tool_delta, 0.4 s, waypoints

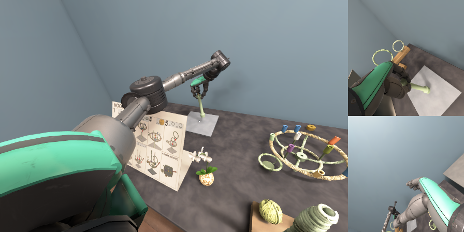R 432 -13 0, -58 -4 81, 81 5 58, 96, tips 15 -12 123, 21 106 124, 4 106 125, -13 107 122, -28 104 102. L 95 329 620, -4 100 0, 72 3 -69, 4, tips 16 -38 123, 23 -53 123, 5 -61 125, -10 -43 56, -22 -42 51. Base. Head 48 28. Camera 522, -9 57 81, 99 15 0

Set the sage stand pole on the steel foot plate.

R500500500 L501499505502496500496t497486496i499505498m500516492r500500500l500500500 B500500500 E500500
